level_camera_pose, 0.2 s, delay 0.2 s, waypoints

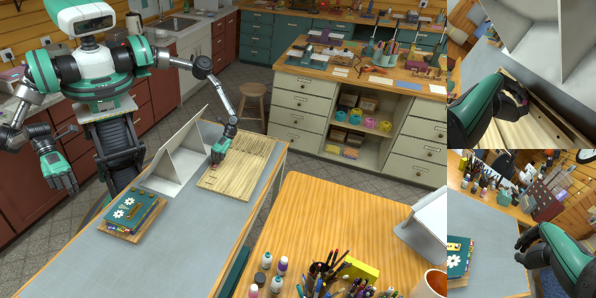R -495 699 674, 15 97 -20, 64 -25 -73, 4, tips 15 37 124, 23 56 126, 6 56 126, -10 40 66, -21 39 60. L -15 949 1132, 1 100 0, 72 -1 70, 9, tips 15 -34 125, 24 -59 126, 6 -57 125, -10 -40 66, -21 -39 59. Base. Camera 977, 1 61 79, 100 -1 0
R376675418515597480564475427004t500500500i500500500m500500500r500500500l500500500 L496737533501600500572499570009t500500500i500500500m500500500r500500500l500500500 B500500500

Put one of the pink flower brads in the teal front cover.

Ri500499500m500499500l500499499 L496738533502600501572498569000t501489497i499506499m500504499r500500498
